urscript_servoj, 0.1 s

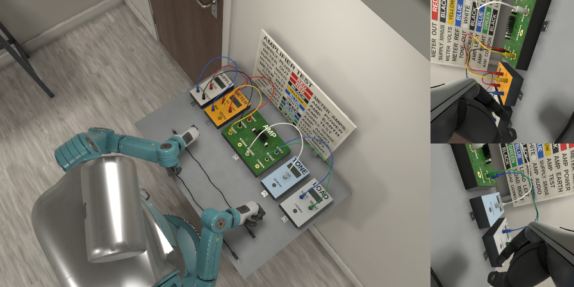R joints 8 13 -39 124 -37 -91 16, 417 -183 90, 19 -51 -84, 98 13 14, 6, tips 15 32 124, 16 62 125, 6 44 74. L joints 14 32 -44 129 -24 -98 29, 406 252 89, 13 55 -83, -99 6 -12, 5, tips 15 -32 124, 16 -62 125, 6 -44 74. Torso joints 341. Base. Camera 183 -246 1348, 21 29 -93, 81 -59 0
servoj([0.1408, 0.2230, -0.6778, 2.1681, -0.6396, -1.5822, 0.2734]) # right
rq_move(239) # right
set_thumb([0.015, 0.032, 0.124]) # right
set_index([0.016, 0.062, 0.125]) # right
set_middle([0.006, 0.044, 0.074]) # right
servoj([0.2427, 0.5514, -0.7600, 2.2471, -0.4263, -1.7160, 0.5086]) # left
rq_move(241) # left
set_thumb([0.015, -0.032, 0.124]) # left
set_index([0.016, -0.062, 0.125]) # left
set_middle([0.006, -0.044, 0.074]) # left
set_torso([0.341])
set_base([0.000, 0.000, 0.0000])

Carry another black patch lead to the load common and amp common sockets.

servoj([0.1618, 0.1698, -0.7425, 2.0638, -0.7818, -1.6751, 0.2544]) # right
set_thumb([0.015, 0.031, 0.125]) # right
servoj([0.2503, 0.5334, -0.8143, 2.1807, -0.5173, -1.7838, 0.4746]) # left
rq_move(240) # left
set_index([0.016, -0.061, 0.125]) # left
set_middle([0.006, -0.044, 0.075]) # left
